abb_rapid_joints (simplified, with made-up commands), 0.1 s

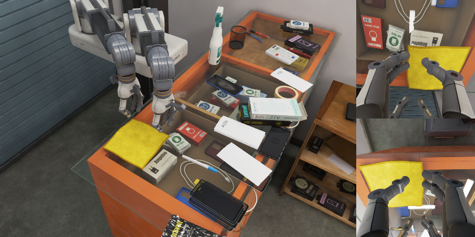R joints -57 98 244 0 -97 -125, 410 387 74, 0 2 -100, -100 -4 0, 23, tips 0 -21 145, 12 20 147, -12 20 147. L joints 45 101 95 1 -101 136, 407 530 77, 1 -1 -100, 100 2 1, 23, tips 0 21 146, 12 -20 147, -12 -20 147. Torso joints 715. Camera 986 972 825, -60 -39 -70, -56 83 1
T_ROB_R: MoveAbsJ [-57.0,98.2,244.3,0.4,-97.2,-125.0], v10, fine, tool0;
T_ROB_R: g_MoveTo 23.3;
T_ROB_R: Set_thumb [0.0,-20.5,145.5];
T_ROB_R: Set_index [11.5,19.9,146.6];
T_ROB_R: Set_middle [-11.5,19.9,146.6];
T_ROB_L: MoveAbsJ [45.5,100.9,95.1,0.7,-101.0,136.0], v10, fine, tool0;
T_ROB_L: g_MoveTo 23.4;
T_ROB_L: Set_thumb [0.0,20.8,145.7];
T_ROB_L: Set_index [11.5,-19.6,146.8];
T_ROB_L: Set_middle [-11.5,-19.7,146.8];
Set_torso [715.0];

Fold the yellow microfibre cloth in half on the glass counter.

T_ROB_R: MoveAbsJ [-56.7,97.5,244.6,0.8,-96.7,-125.4], v30, fine, tool0;
T_ROB_R: g_MoveTo 23.5;
T_ROB_R: Set_thumb [0.0,-20.8,145.6];
T_ROB_R: Set_index [11.5,20.3,146.7];
T_ROB_R: Set_middle [-11.5,20.3,146.7];
T_ROB_L: MoveAbsJ [45.3,100.0,95.3,0.4,-100.3,136.4], v40, fine, tool0;
T_ROB_L: g_MoveTo 24.1;
T_ROB_L: Set_thumb [0.0,20.9,145.9];
T_ROB_L: Set_index [11.5,-19.7,146.9];
T_ROB_L: Set_middle [-11.5,-19.7,146.9];
